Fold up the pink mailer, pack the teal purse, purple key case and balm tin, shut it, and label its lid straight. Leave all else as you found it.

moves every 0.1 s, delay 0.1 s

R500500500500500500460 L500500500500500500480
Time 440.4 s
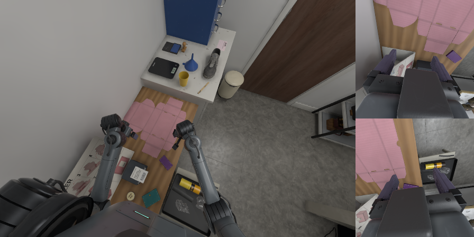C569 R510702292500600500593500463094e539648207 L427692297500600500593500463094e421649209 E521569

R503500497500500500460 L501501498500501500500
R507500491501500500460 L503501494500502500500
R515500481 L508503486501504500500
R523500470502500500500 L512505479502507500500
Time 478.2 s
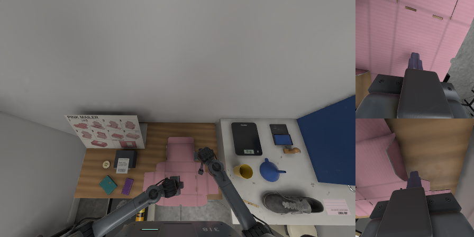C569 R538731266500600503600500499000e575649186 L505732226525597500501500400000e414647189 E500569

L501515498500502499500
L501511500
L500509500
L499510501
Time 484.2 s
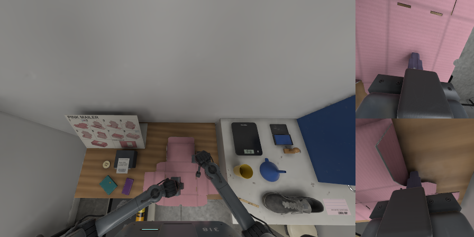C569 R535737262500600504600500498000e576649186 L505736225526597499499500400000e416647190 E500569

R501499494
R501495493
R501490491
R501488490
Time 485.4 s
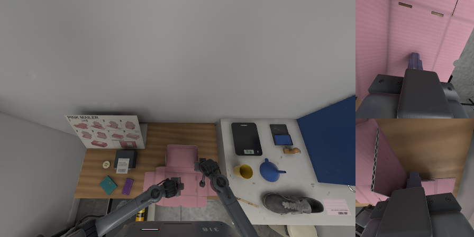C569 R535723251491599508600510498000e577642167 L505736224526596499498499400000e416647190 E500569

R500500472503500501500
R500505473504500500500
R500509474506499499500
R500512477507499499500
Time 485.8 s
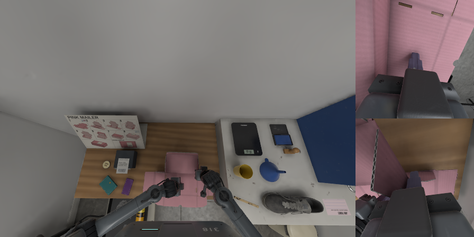C569 R535723242490598518599511500000e591636164 L505736224526596499498499400000e416647190 E500569

R500513481506500499500
R500514481504500499500
R500513483503499499500
R501511486502499499500
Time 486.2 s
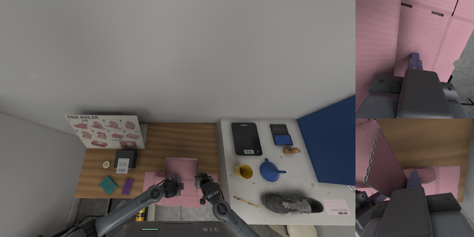C569 R535726237490595529599510501000e596634163 L505736224526597499498499400000e416647190 E500569

R501508490501500500500
hold
hold
R501504495498499499500
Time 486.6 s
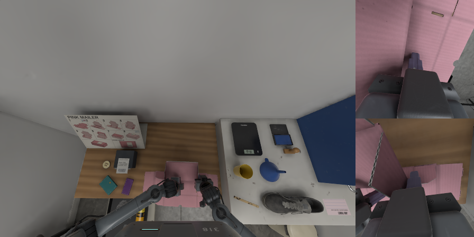C569 R535727236490594532599511501000e596633162 L505736224526596499498499400000e416647190 E500569

hold
hold
hold
R501503495497500499500
R502499498494502500500
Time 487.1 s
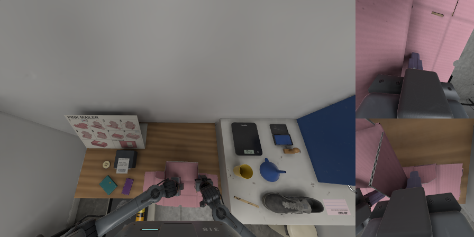C569 R535727236490594531599510501000e596633162 L505736224526596499498499400000e416647190 E500569

R503494503490502500500
R503492511489502500500
R502492518490501500500
R502492520492500500500
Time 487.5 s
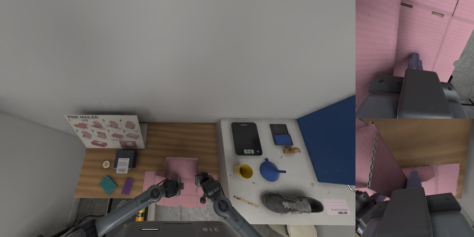C569 R535723240490598518599510497000e592636164 L505736225526596499498499400000e416647190 E500569

R502491519494500500500
R502485513498500500500
R502479503503500500500
R503485482506500500500e542483501
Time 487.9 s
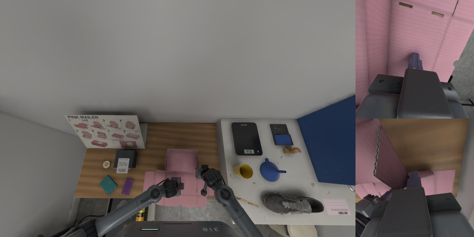C569 R536717245490598516599511497000e589637164 L505736225526596499498499400000e416647190 E500569

R504494463508499500500e553475501
R505500453509499501500
R503502451509500501500
R500505452509500500500
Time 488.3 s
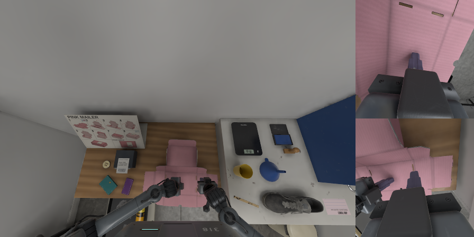C569 R537716226489595528599512499000e606626161 L505736225526596499498499400000e416647190 E500569

R498508453509500500500
R495511455509499500500
R494512455509499500500
R493513455509500501500
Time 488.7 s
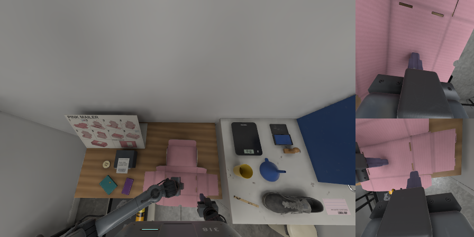C569 R535720206488591540599512502000e604620152 L505736225526596499498499400000e416647190 E500569

R493515457509500501500
R489520466509500501500
R485527475509499501500
R481534486509499500500
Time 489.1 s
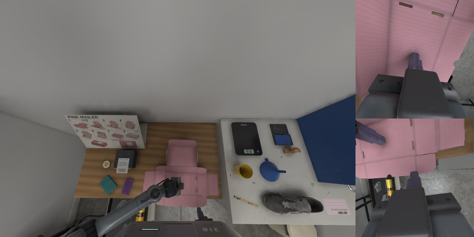C569 R530729190487584553599513504000e594621146 L505736225526596499498499400000e416647190 E500569

R478538492509500500500
R477539497508500501500
R481535500507499501500
R489522509
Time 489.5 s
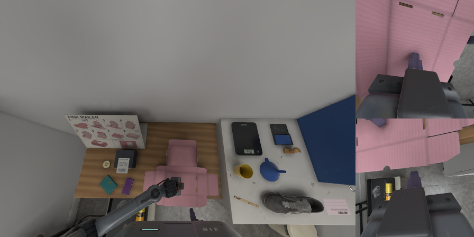C569 R520746188485576563599514506000e573631150 L505736225526596499498499400000e416647190 E500569

R497509517501500500500
R502496514e508503504
R501486506
R501481501
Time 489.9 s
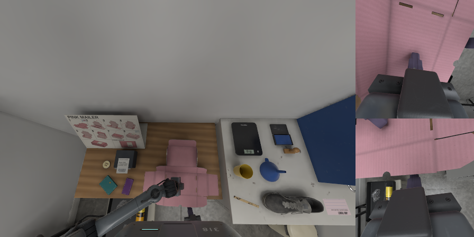C569 R519745193485575564599514506000e574632151 L505736225526596499498499400000e416647190 E500569

R501479502
R502478505
R502477509
R502477515499500500500
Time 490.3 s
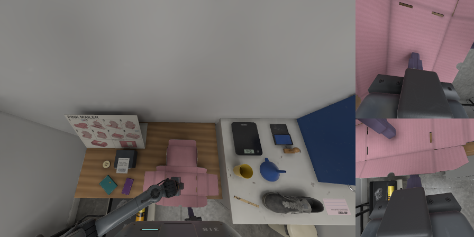C569 R519735194485576563599514507000e580628148 L505736225526596499498500400000e416647190 E500569

R502479519497500500500
R502483522495500500500
R502488524492500500500
R502493526492500500500
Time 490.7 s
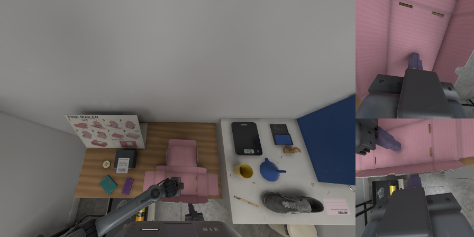C569 R519728201485582556599514506000e587626149 L505736225526596499499500400000e416647190 E500569

R502498527493501501500e508507512
R502503526495501501500
R502507523497500500500
R502509519498500500500
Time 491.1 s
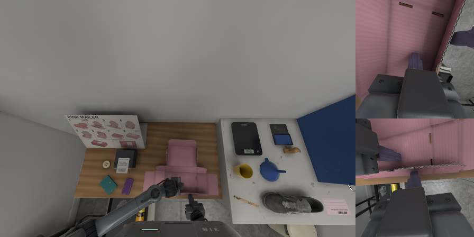C569 R520728211485586548599515504000e590629153 L505736225526596499499500400000e416647190 E500569

R501509515498500500500
R501506510
R501502504500500500500
R500495495495500500500
